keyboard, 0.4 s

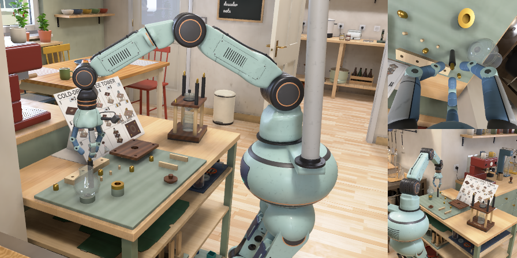R -322 510 1190, 0 100 0, -53 0 -85, 34, tips 0 -25 147, 21 13 147, -22 12 147. Base. Camera 657, 1 33 94, 100 -4 0

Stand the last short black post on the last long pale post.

> f36 x1
